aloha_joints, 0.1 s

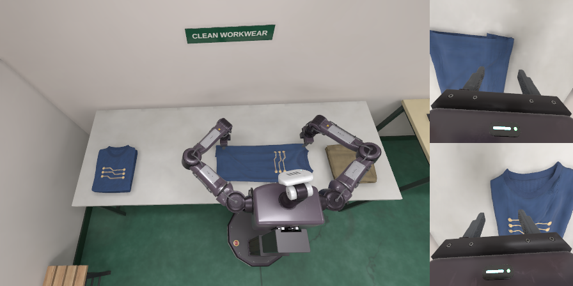R joints 106 48 -114 94 -73 6 45, 534 -269 162, 9 0 -100, -100 0 -9, 69. L joints 105 49 -113 94 -74 5 45, 534 270 163, 9 0 -100, 100 0 9, 69. Torso joints 756. Base. Camera -144 278 1554, 44 3 -90, -1 -100 -4
[1.829, 0.851, -1.969, 1.636, -1.287, 0.088, 0.779, 0.63, 1.846, 0.838, -1.996, 1.635, -1.274, 0.101, 0.785, 0.62, 0.756, 0.000, 0.000, 0.000]

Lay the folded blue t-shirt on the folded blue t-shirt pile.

[1.830, 0.854, -1.969, 1.638, -1.287, 0.087, 0.778, 0.63, 1.847, 0.838, -1.996, 1.638, -1.275, 0.100, 0.787, 0.62, 0.756, -0.002, 0.008, -0.019]
